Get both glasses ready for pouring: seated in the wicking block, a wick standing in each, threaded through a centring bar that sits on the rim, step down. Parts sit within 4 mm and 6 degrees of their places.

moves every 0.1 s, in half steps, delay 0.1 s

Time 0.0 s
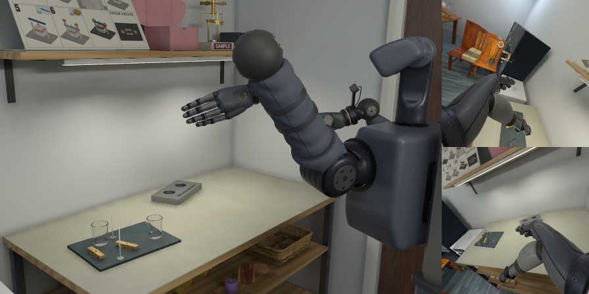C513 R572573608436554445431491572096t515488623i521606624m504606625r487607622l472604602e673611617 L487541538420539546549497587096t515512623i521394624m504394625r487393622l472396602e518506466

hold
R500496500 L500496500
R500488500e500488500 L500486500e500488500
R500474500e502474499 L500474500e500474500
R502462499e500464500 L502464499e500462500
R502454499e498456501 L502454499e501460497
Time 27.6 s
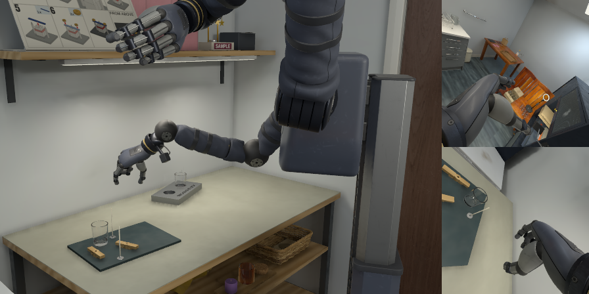C513 R424613601480590539407495465041t515508624i515585625m506544574r490540566l479539560e529590613 L459499438413539470466497594096t515512623i521394624m504394625r487393622l472396602e534464414

R463494400500488500500
R463502400500488500500e454484459
R464518401500490500500e458484459
R469536415501492502500e469494453
R477554435501492502500
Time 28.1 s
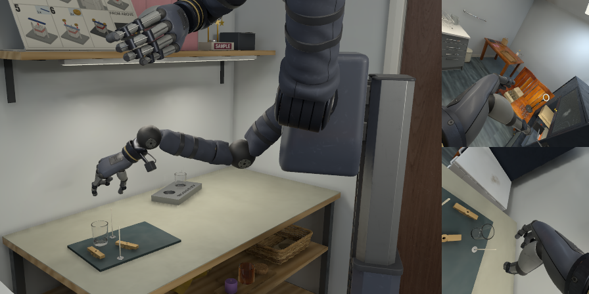C513 R414613574476589538411495455041t515508624i515585625m506544574r490540566l479539560e517587600 L459499438413539470466497594096t515512623i521394624m504394625r487393622l472396602e534464414

R486558460
R494550480
R499534494
hold
hold
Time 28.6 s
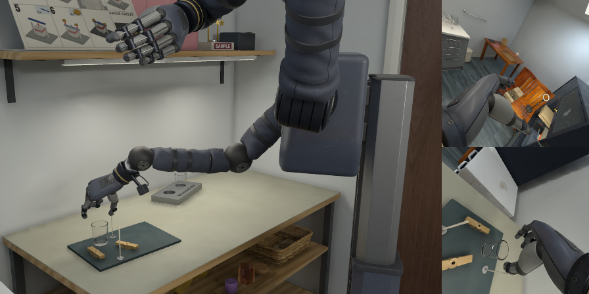C513 R410626564474589537413495452041t515508624i515585625m506544574r490540566l479539560e515589592 L459499438413539470466497594096t515512623i521394624m504394625r487393622l472396602e534464414

R501500502
hold
hold
R501508502
R504520503
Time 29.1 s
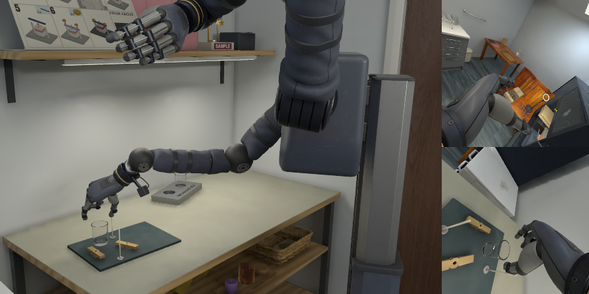C513 R410627564474589537413495452041t515508624i515585625m506544574r490540566l479539560e515589592 L459499438413539470466497594096t515512623i521394624m504394625r487393622l472396602e534464414

R504534503
R503540501
R502534499499498498500
R500526500
R500512500
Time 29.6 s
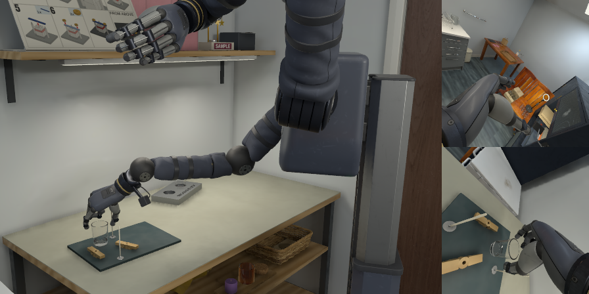C513 R411635564474589537413495451041t515508624i515585625m506544574r490540566l479539560e516590591 L459499438413539470466497594096t515512623i521394624m504394625r487393622l472396602e534464414

hold
hold
hold
Rt500508500i500491500
Rt500512500i500488500
Rt500511500i500488500
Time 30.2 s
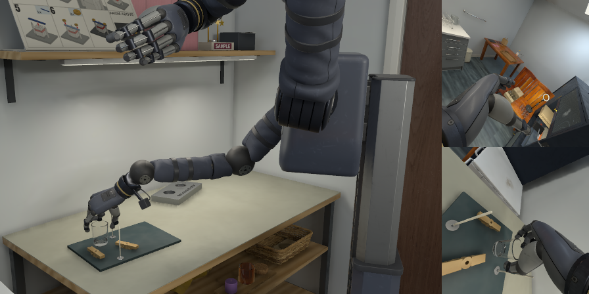C513 R411636564474589537413495451035t515511624i515580625m506544574r490540566l479539560e517590591 L459499438413539470466497594096t515512623i521394624m504394625r487393622l472396602e534464414

Rt500508500i500495500
Rt500500499
Rt500505499i501492499m500500498r500500498l500500498
Rt501509498i502487497m500500497r500500497l501500497
Rt501511499m500500497
R500500500t501514498i502486497m500500497r500500497l501501497
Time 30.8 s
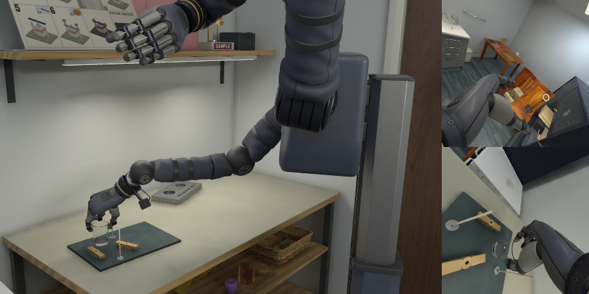C513 R411637564475589537413495451027t515516624i515573625m506544572r490540564l479539558e517590591 L459499438413539470466497594096t515512623i521394624m504394625r487393622l472396602e534464414

Rt501515498i501488498m500500497r500500497
Rm500500497l500500498
Rm500500497r500500497l500500498
hold
R500490500t501513498i502486498m500500497r500501497l500501498
R500474500
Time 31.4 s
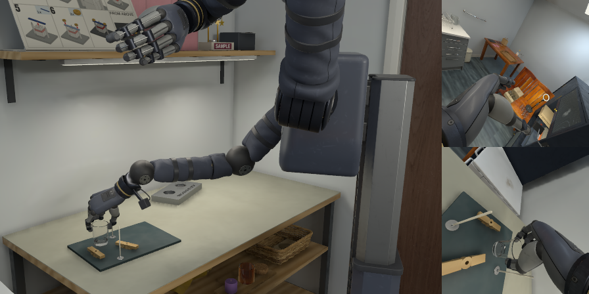C513 R411637564475589537413495451027t515517624i515574625m506544567r490540559l479540554e516590591 L459499438413539470466497594096t515512623i521394624m504394625r487393622l472396602e534464414

R501448502501502502500m500500497r500501498l500501498
R502426504500504500500
R501408506500504500500
R503398510500506500500m500501499r500501499l500501499
R507396519500508500500
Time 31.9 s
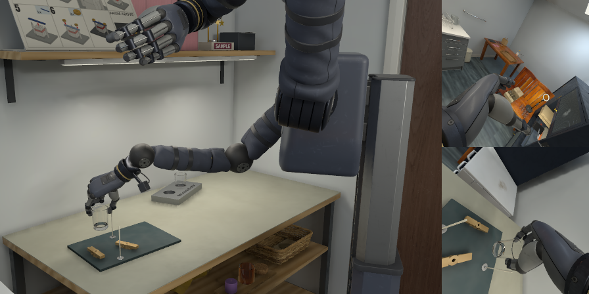C513 R411621565475589537412495453027t515517624i516573626m506544563r490541557l478541552e515588593 L459499438413539470466497594096t515512623i521394624m504394625r487393622l472396602e534464414

R510398528500508500500e481468537
R516414548500508500500r499502499e487464557
R524436568500508500500e505478556
R531468585499510498500e524500546
R534498595499510498500e539512545
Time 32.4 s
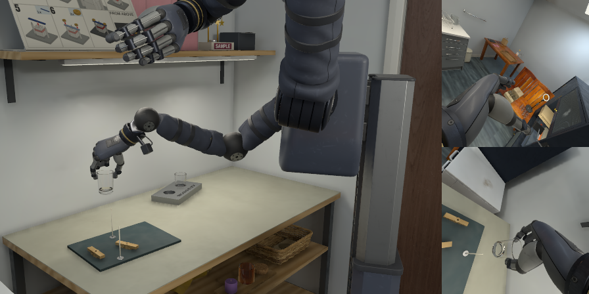C513 R415597575477589539409494459027t515517624i516573626m506545563r490543556l478542551e513582604 L459499438413539470466497594096t515512623i521394624m504394625r487393622l472396602e534464414

R535518597502510499500e548514549
R535524597502510499500
R535526597500512500500
R535526597500512500500
R534526595500510500500
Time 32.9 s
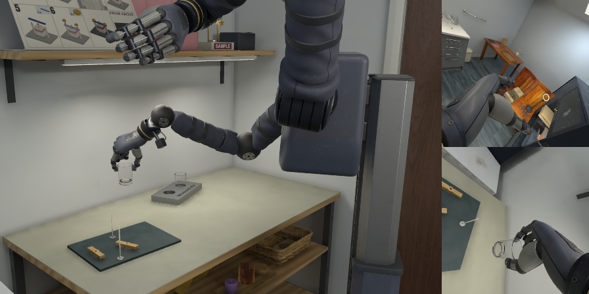C513 R424601602482589541405495469027t515517624i516573626m506545563r490543556l478542551e525585617 L459499438413539470466497594096t515512623i521394624m504394625r487393622l472396602e534464414

R535526597500510500500
R537528596500510500500
R534530595502510499500
R534530595502510499500
R534530595500510500500
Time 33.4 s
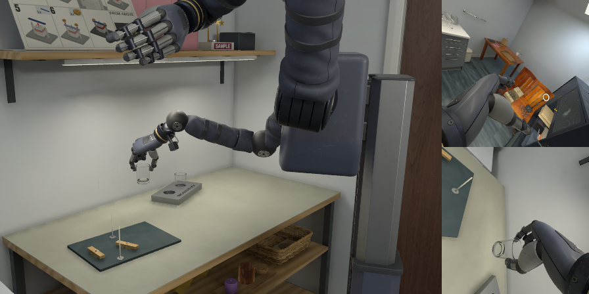C513 R434608628486589543403495478027t515517624i516573626m506545563r490543556l478542551e539585628 L459499438413539470466497594096t515512623i521394624m504394625r487393622l472396602e534464414

R536530594500510500500
R536530594500510500500
R534532595501508502500
R534534595501506502500
R532538587500506500500
